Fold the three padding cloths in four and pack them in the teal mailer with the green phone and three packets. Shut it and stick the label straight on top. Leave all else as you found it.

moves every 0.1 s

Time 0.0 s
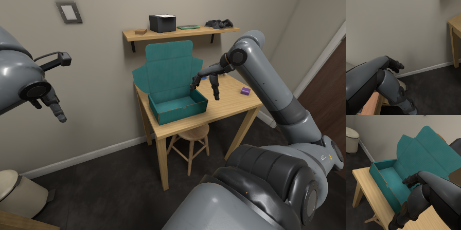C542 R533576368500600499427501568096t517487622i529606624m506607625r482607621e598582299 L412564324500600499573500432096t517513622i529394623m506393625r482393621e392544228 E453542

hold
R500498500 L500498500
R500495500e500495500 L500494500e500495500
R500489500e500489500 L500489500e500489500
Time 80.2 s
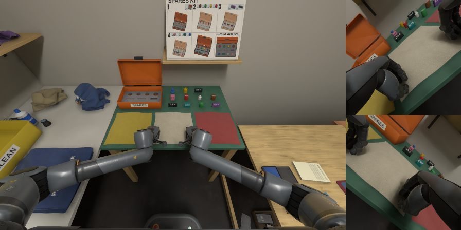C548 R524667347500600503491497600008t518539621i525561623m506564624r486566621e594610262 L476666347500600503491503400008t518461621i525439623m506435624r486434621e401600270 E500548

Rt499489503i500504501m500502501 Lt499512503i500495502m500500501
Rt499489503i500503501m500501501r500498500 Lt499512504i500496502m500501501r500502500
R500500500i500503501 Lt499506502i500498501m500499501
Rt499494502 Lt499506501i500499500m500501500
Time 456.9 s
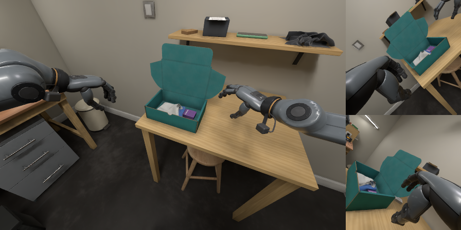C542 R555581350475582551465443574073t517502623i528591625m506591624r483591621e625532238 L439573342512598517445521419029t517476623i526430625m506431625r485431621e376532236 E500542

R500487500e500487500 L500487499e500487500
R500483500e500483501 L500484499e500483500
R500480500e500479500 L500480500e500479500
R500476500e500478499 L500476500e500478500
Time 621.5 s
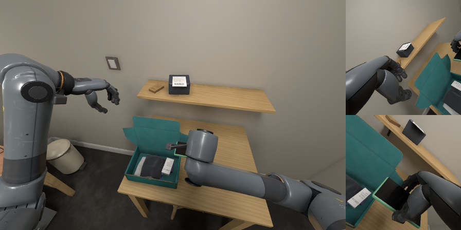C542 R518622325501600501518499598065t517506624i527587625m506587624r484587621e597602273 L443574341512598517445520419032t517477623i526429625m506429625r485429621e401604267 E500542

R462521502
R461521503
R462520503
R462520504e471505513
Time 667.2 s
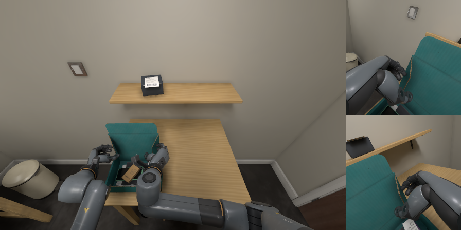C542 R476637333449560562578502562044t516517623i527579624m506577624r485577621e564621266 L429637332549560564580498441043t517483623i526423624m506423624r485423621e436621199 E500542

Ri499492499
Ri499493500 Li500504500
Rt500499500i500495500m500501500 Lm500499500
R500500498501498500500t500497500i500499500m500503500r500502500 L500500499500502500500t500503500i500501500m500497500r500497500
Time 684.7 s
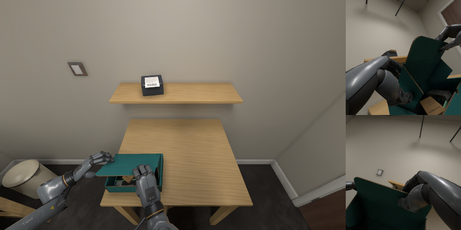C542 R463633305449546573499415553000t517539623i524555624m506554625r487554621e567626213 L423652322578553534470578445046t517484623i526422625m506422625r485421621e384595225 E500542

hold
Lt501499500i500501499
R500502499503500500500m500497499
R500505497507500500500
R501507496509500500500
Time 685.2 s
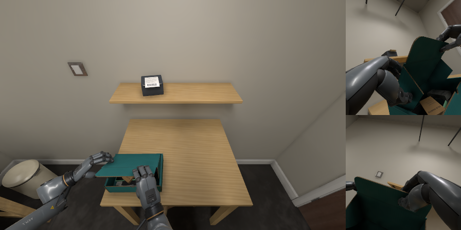C542 R463634305449541575499412547000t517540624i524556625m506555625r487554621e568626216 L423652322577554534470578445047t517485623i526422624m506422625r485421621e384595226 E500542

R500508496509500500500 Li500501500
R500508497509500500500 Lt501499501i500500501
R500508497509500501500 Li500499501
R500509498510500501500
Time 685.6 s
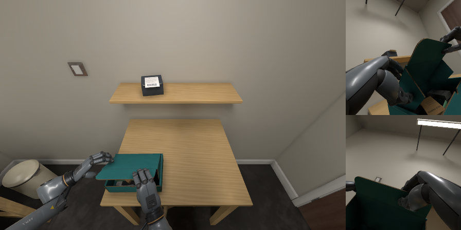C542 R463637303449530580500406535000t517540623i524557625m506555625r487554621e571627223 L423652322577554534470578445048t517487624i526422625m506422625r485421621e384595226 E500542

R500510499510500500500 Lt501497500
R500510499509500499500
R500510501509500500500
R499510502509500500500 Lt501496500
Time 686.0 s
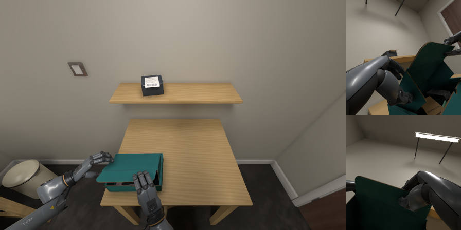C542 R464640303448517584500402520000t517541623i524557625m506555625r487554621e570628230 L423652322577554534470578445048t516486624i526422625m506422625r485421621e384595226 E500542

R499510502509500500500t500504499i499494498
R499510503509500500500 Lt501496499
R500510503509500500500
R500510504509500500500 Lt502497499
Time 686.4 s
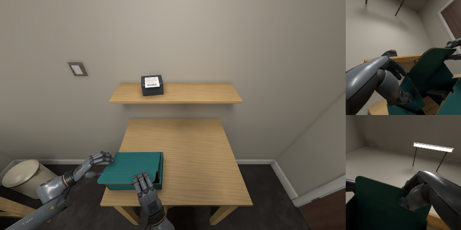C542 R464643303448506585500400507000t517541623i524558625m506555625r487554621e567628236 L423652322577554534470578445046t516484623i526422625m506422625r485421621e384595226 E500542

R499510505509501500500
R499510505509501500500 Lt502498500
R499509505510500499500
R500508505509500499500
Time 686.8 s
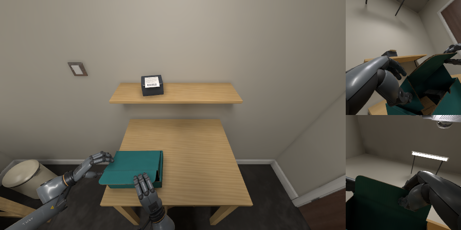C542 R464646304448493585500400492000t517541623i524558625m506555625r487553621e562628241 L423652322577554534470578445046t516484623i526422625m506422625r485421621e384595226 E500542

R500508506509500500500
R499506505507500500500 Lt503498500
hold
Lt503498501
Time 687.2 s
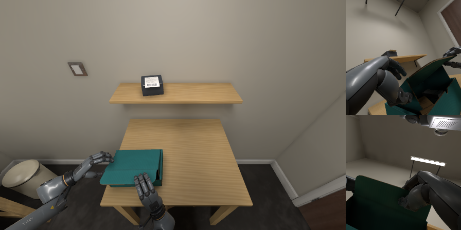C542 R464647305448486584501401484000t517541623i524558625m506555625r487553621e558628245 L423652322577554534470578445046t517485623i526422625m506422625r485421621e384595226 E500542

hold
hold
Lt503499500
hold
L498499500499500500500t503503500i500496500m500496500r500496500
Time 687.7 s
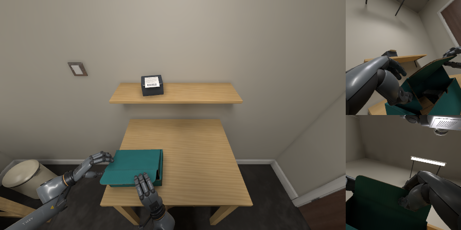C542 R464647305448487584501401485000t517541623i524558625m506555625r487553621e558628245 L423652322577554534470578445047t517485624i526422625m506422625r485421621e384595226 E500542

L492495501497500501500t502510500i501490500m500490500r499491500
L487492502495499501500t502517499i501486500m500485500r499486500
L485491502494499501500t501520499i501486500m500486500r499486500
L486491503494499502500t499513499m500491500
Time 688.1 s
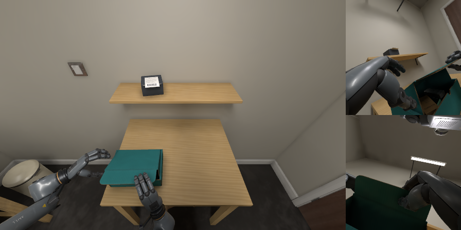C542 R463647305448487584500401485000t518541623i524558625m506554625r487553621e558628245 L418649322576558530469573439081t519504623i528406625m506406625r483406621e381591226 E500542

L488490503493499502500t498504500
L492491504492499502500t498498500
L497491505490499502500
L500490508487498503500t499498500
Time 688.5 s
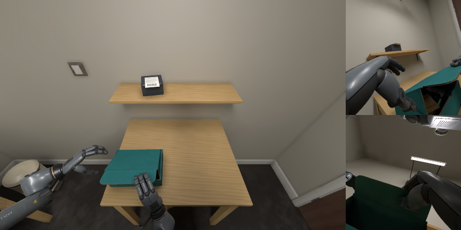C542 R463647305448487584500401485000t518541623i524558625m506554625r487553621e558628245 L415645324574564523468563429084t517504623i528404625m506404625r483404621e378584226 E500542

L503489510485498504500
Rt499504499m500496498 L505489513484498504500
L506489516483498504500
L507489518483498504500
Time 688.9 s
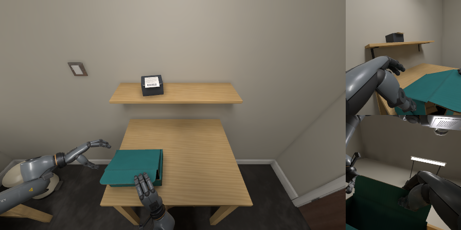C542 R463647305448487584500401485000t517540624i524558625m506554625r487553621e558628245 L417640329569572508467541415083t517503623i528404625m506404625r483404621e374573231 E500542

L508491518483498505500
L509492518483498505500
L509494517482498504500
L510497516483498504500
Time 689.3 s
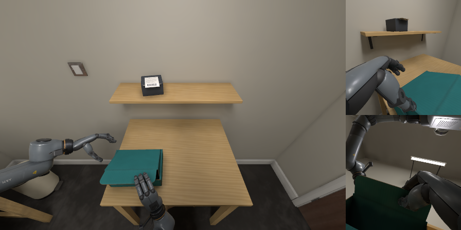C542 R463647305448487584500401485000t517540624i524558625m506554625r487553621e558628245 L420638335565576492467518407083t517503623i528404625m506404625r483404621e373565242 E500542

L511499515487498504500
L512501514489498503500
L514502514490498503500
L517503514490499503500
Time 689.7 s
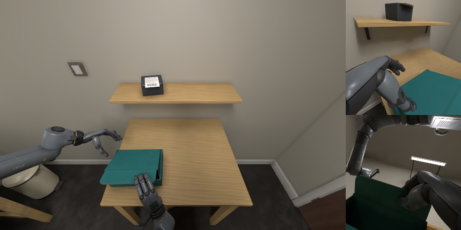C542 R463647305448487585500401485000t517540624i524558625m506554625r487553621e558628245 L427638342561576478469497405083t517503623i528404625m506404625r483404621e375564251 E500542

L518504514490499502500
L520506514490499502500
L521506513491499503500
L521507513491499503500
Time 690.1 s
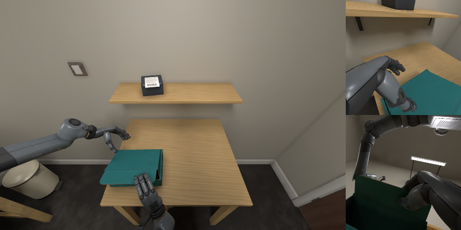C542 R463647305448487585500401485000t517540624i524558625m506554625r487553621e558628245 L435641347558574467471482406083t517503623i528404625m506404625r483404621e378565262 E500542

L521508512490498502500
L521508511490498502500
L521508510491499503500
L520509509491499503500
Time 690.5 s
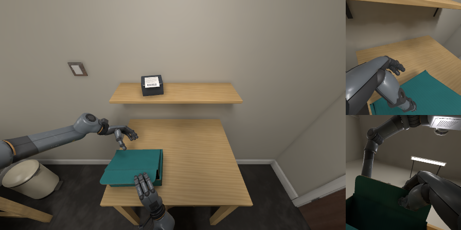C542 R463647305448487585500401485000t517540624i524558625m506554625r487553621e558628245 L444644351556571457473467410083t517503623i528404625m506404625r483404621e384567273 E500542

L519509508491499502500
L519509507491499502500
L518510505491499502500e517492523
L516510503492499502500e518485526
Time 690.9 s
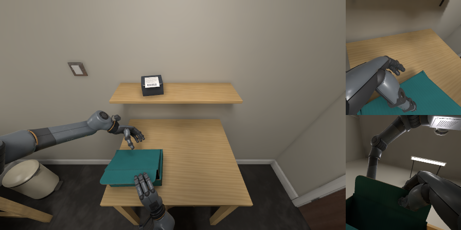C542 R463647305448487585500401485000t517540624i524558625m506554625r487553621e558628245 L452648353555566449476454415083t517503623i528404625m506404625r483404621e391567282 E500542

L513509503493499503500e517486521
L512511502494499502500e517492519
L511512501494499502500e516495515
L510513501494499502500e516500514
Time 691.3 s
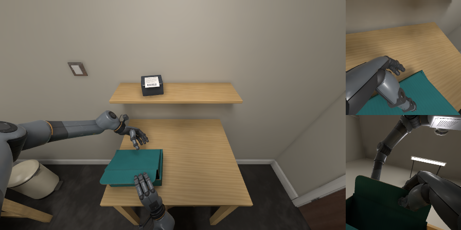C542 R463647305448487585500401485000t517540624i524558625m506554625r487553621e558628245 L457653354554562443479444420083t517503623i528404625m506404625r483404621e398563291 E500542

L510514501495499502500e515502511
L509514501495500501500e516503510
L508514500495500501500e516505510
L507512499496500501500e513504508
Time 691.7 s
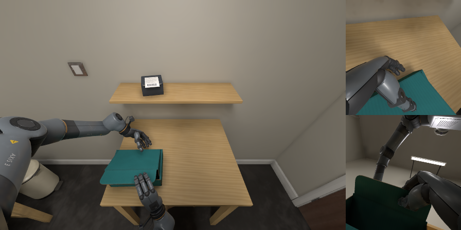C542 R463647305448487585500401485000t517540624i524558625m506554625r487553621e558628245 L461659354553558438480438424083t517503623i528404625m506404625r483404621e405565296 E500542

L503509495
L500505493
L499503493
L500501496
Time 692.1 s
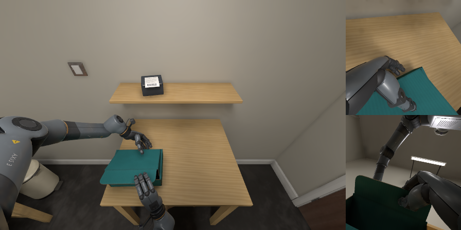C542 R463647305448487585500401485000t517540624i524558625m506554625r487553621e558628245 L461661351553558438480437425083t517503623i528404625m506404625r483404621e406565296 E500542

L500500498
hold
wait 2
Rt500508497i499489496m500495497r500499500
R502499502t501514494i499485494m500493496r500498499
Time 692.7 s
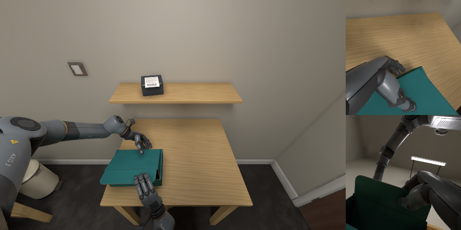C542 R463647305448487585500401485000t517540624i524558625m506554625r487553621e558628245 L461661351553558438480437425083t517503623i528404625m506404625r483404621e405565296 E500542

R505498503t501515494
R505497503e505499505
R502497503 L501500500
R501497504
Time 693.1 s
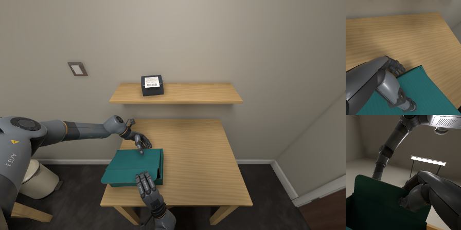C542 R465646306448487585500401485000t518540623i524557625m506553624r487552620e560628246 L461661351553558438480437425083t517503623i528404625m506404625r483404621e405565296 E500542

R501498505
R500499505
R500501505
R500501504
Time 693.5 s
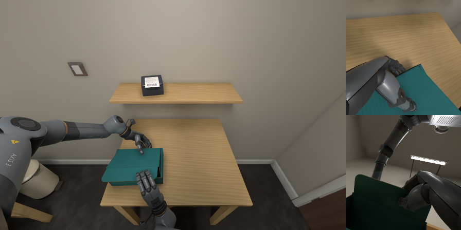C542 R465646308448487584500401485000t518541623i524557625m506553624r487552620e560628247 L461661351553558438480438424083t517503623i528404625m506403625r483402621e405565296 E500542

R500502504
R500503505
R500504505
Lr500503501
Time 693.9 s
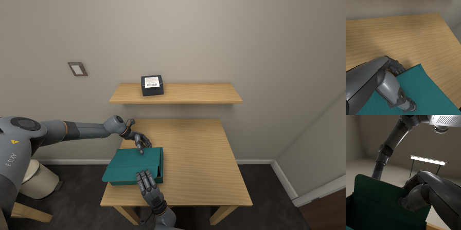C542 R465647309448487584501401485000t518541623i524557625m506554624r487552620e559628248 L461661351553559439480438424084t517503623i528404625m506402625r483401621e405565296 E500542

hold
Lm500502500r500504501
hold
Rt499511496i499489496m500495497 Lr500505500
Rt500504499i500496499m500498499 Lm500503500
Rt500499500i500501500m500501500r500501500 Lr500505501
Rt500498500i500501500m500501500r500502500 Lr501505501
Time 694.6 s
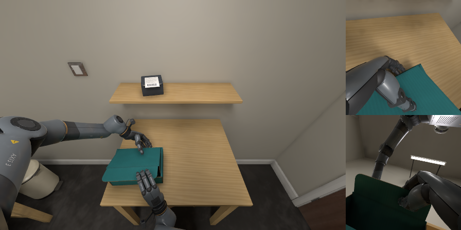C542 R465647309448487585500401485001t518540623i525560625m506555625r487553620e559628247 L461661351553559439480438424083t517503623i528404625m506403624r483402621e405565296 E500542

Rt500497500i500501500m500501500r500502500 Lr501506501
Rt500497500i500501500m500502500r500503500
Rt500494500i500504499m500506500r499507500
R499500499t499486500i501511499m500512500r499511500 L500500497499499500500
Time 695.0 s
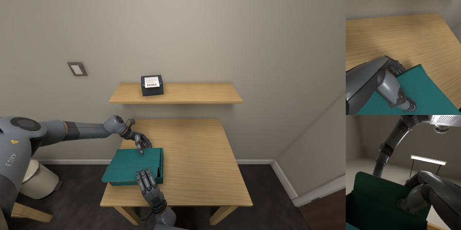C542 R465647309448487585500401485010t518535623i525563625m506559624r486558620e559628247 L461661351553558438480438424083t517503623i528404625m506404624r483404621e405565296 E500542

Rt499485500i501514499m500512500
Rt499490500i501513499m500509500r499510501 Lm500499500
Ri501505499
Ri500497500r500506501 Lr500503500
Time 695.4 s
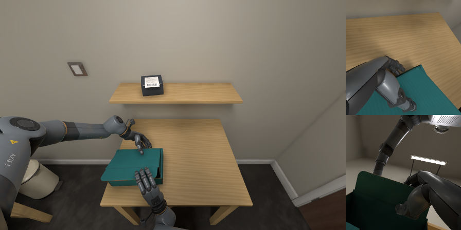C542 R465647309448487585500401485034t517523623i526576624m506570624r485570621e559628247 L461661350553558438481437424083t517503623i528404625m506404624r483405621e405565296 E500542

Ri499495501 Lr500502500
Ri500495501r500502500e503498512
Rr500500499e505494525
Ri500497500r500499500e504492529 L500500500
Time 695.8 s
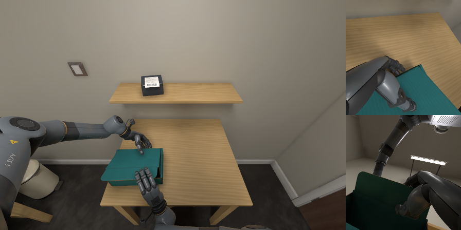C542 R465647309448487585500401484032t517523623i526572625m506570624r485572621e560626253 L461661351553558438481437424083t517503623i528404625m506404624r483404621e405565296 E500542

Rr500499500e501491529 Lr500502501
R500499499499500500500t500496500i500502500m500504500r500504500e501491524
R500497496495501500500t500491500i501509500m500510500r499509500e508496508
R501494493491502500500t500485500i502517499m500515500r499512500e515501494 Lr500501500
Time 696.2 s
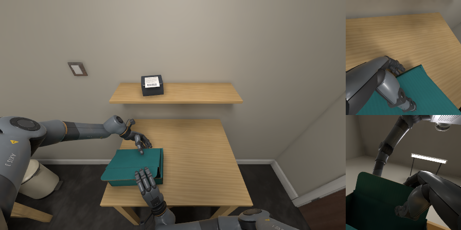C542 R465647308449491586500401490043t517517623i526577625m506577625r485577621e562623261 L461661350553558438481437424083t517503623i528404625m506404624r483405622e405564295 E500542

R502492491489502499500t500485500i501515500m500515500r499513500
R502491490488502499500t500490500r499510500
R501491491487502500500m500504500
R501490492485502500500 L500500500r500501500
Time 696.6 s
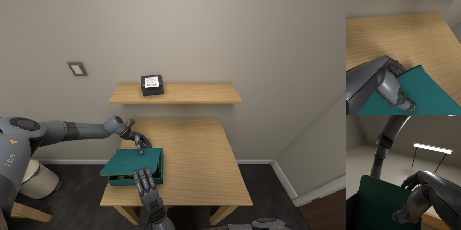C542 R465643304452509587499400509068t517505623i527589625m506589625r484589621e569624256 L461661351553558438481437424083t517503623i528404625m506404624r483404621e405565296 E500542

R501489494484503499500i500499500
R501488495484503499500e513500489
R501487497484503499500
R500485499484504498500
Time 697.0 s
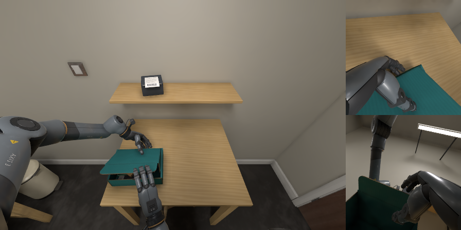C542 R466639303456531584498406534068t517505623i527588625m506589625r484589621e575624251 L461661351553558438481437425083t517503623i528404625m506404624r483404621e405565296 E500542

R499482501484504497500
R499481502484504497500
R500480502484504497500
R500480503483504497500e494503493 Lr500501500
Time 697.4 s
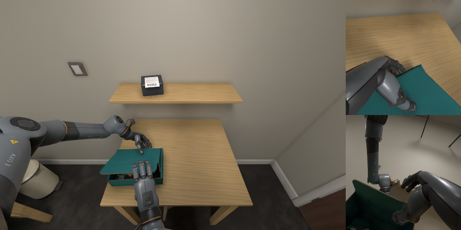C542 R466632303463551578497416553068t517505623i527588625m506589625r484589621e576625245 L461661351553558438481437425083t517503623i528404625m506404624r483404621e405565296 E500542

R499482504483504496500 Lr500500499
R499486505484504496500 Lt500500501r500500499
R499492505485503497500 Lr500500501
R500496506487502498500 Lr500500501
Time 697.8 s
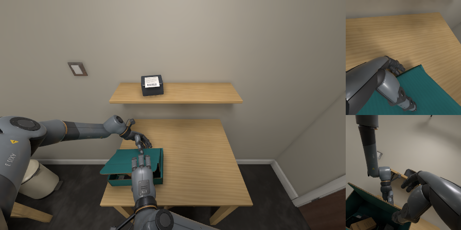C542 R466627305470572563496433574068t517505623i527588625m506589625r484589621e571627243 L461661351553558438481437425083t517503624i528404625m506404624r483403621e405564296 E500542

R500498509489502499500
R501498511491501500500 Lt500498500i500501500m500501500
R501499514492500500500 Lt500495500i500503500m500502500
R501499516492499500500
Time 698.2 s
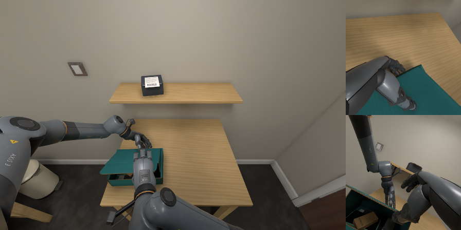C542 R466627310472580553496444583068t517505623i527588625m506589625r484589621e567627245 L461661351553558438481437425080t517502624i528406625m506405624r483403621e405564296 E500542

R501499517492500500500 Lt500495500i500502500
R501499518492500500500e495497518
R501500518493500499500e496496519 Lt500498500m500499500
R502501520494500499500 Li500501500m500503500
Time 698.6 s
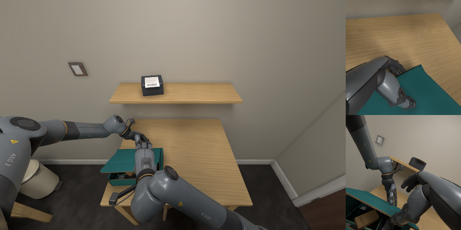C542 R466626317472586542495455589073t518499623i527588625m506589625r484589621e565626252 L461660351553558439481437424076t518498624i528407625m506404624r483402621e405565297 E500542

R502502521495501500500t499506501 Lt499501500r500500499
R502504521496501500500t499508501 Lr500501500
R502505516499501499500t498511501 Lt499502500r500501500
Rt498514501 Lt499502500r500502501
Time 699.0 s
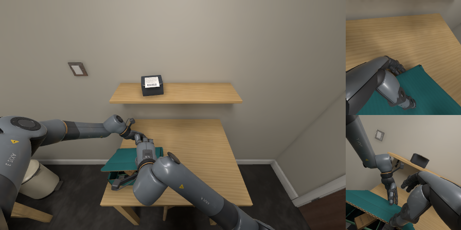C542 R466625321471589536495461592078t518494623i527588625m506589625r484589621e562626255 L461660352554558439481438424077t518499624i528407625m506404624r483401621e405565297 E500542

Rt497517501
Rt497519501 L501503497499501500500i500499500m500504500r500501500
Rt497521500 Lt499502499
Rt497522500
Rt497523500
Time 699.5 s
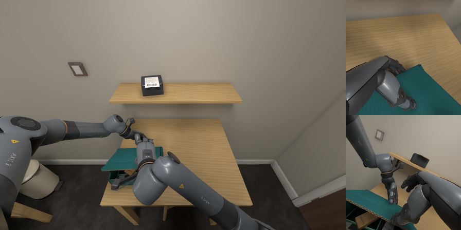C542 R466625321471589535495462592073t517499623i527588625m506589625r484589621e562626255 L461660352553559439481438424080t518500624i528406625m506402624r483400620e405565297 E500542

Rt498522499 Li500501500
Rt499522499
Rt499522499
Rt501504500
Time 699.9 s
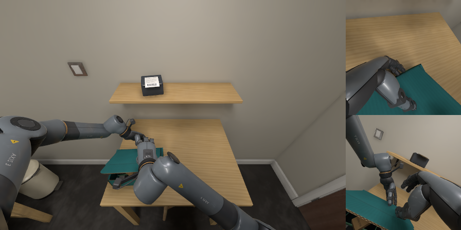C542 R467627322472589537496460592053t515520622i527588625m506589625r484589621e562625254 L461661351553558438481437425080t517502623i528406625m506406624r483402621e405564295 E500542

Rt501489501 Lr500501500
Rt501486501
R500499498t501490501
Lr500501500
